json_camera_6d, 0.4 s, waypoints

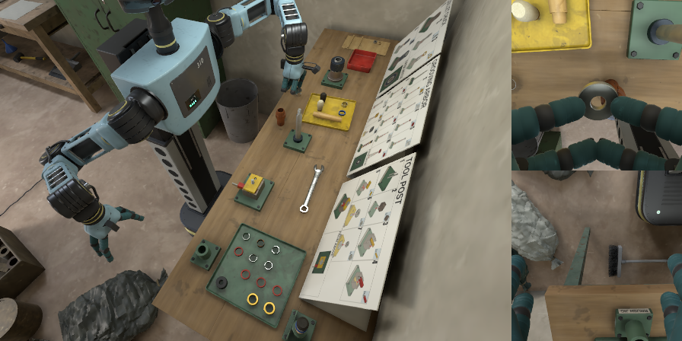R -387 184 794, 9 55 83, 45 -76 46, 112, tips 19 -66 131, 19 66 131, -19 66 131, -19 -66 131. L 143 -303 1054, 8 56 83, -42 77 -48, 16, tips 19 17 109, 19 -15 108, -19 -6 108, -19 6 108. Base. Camera 1741, -9 -56 -83
{"right": {"position": [-0.387, 0.184, 0.794], "rotation": [-0.889, -0.331, 0.316, 0.449, -0.763, 0.465], "gripper": 0.112, "thumb": [0.019, -0.066, 0.131], "index": [0.019, 0.066, 0.131], "middle": [-0.019, 0.066, 0.131], "ring": [-0.019, -0.066, 0.131]}, "left": {"position": [0.143, -0.303, 1.054], "rotation": [0.902, 0.310, -0.301, -0.424, 0.769, -0.478], "gripper": 0.016, "thumb": [0.019, 0.017, 0.109], "index": [0.019, -0.015, 0.108], "middle": [-0.019, -0.006, 0.108], "ring": [-0.019, 0.006, 0.108]}, "base": [0.000, 0.000, 0.000]}

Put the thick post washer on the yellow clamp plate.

{"right": {"position": [-0.386, 0.183, 0.794], "rotation": [-0.889, -0.331, 0.316, 0.449, -0.762, 0.466], "gripper": 0.112, "thumb": [0.019, -0.066, 0.131], "index": [0.019, 0.066, 0.131], "middle": [-0.019, 0.066, 0.131], "ring": [-0.019, -0.066, 0.131]}, "left": {"position": [0.143, -0.303, 1.054], "rotation": [0.902, 0.310, -0.301, -0.424, 0.769, -0.479], "gripper": 0.002, "thumb": [0.019, 0.013, 0.106], "index": [0.019, -0.008, 0.103], "middle": [-0.019, 0.001, 0.104], "ring": [-0.019, -0.001, 0.104]}, "base": [-0.038, -0.096, -0.056]}
